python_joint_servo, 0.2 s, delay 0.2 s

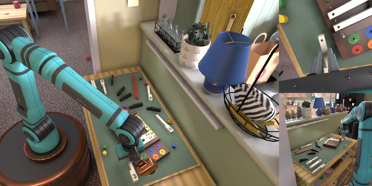R joints 10 5 109 0 66 39, 673 -106 64, 0 0 -100, 75 66 0, 11. Camera 805 -502 863, -19 70 -68, 95 31 5
arm.servo_j([0.170, 0.092, 1.898, -0.003, 1.151, 0.677])
arm.gripper.move(0.011)

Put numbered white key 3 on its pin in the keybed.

arm.servo_j([0.142, 0.064, 1.880, 0.004, 1.193, 0.421])
arm.gripper.move(0.008)
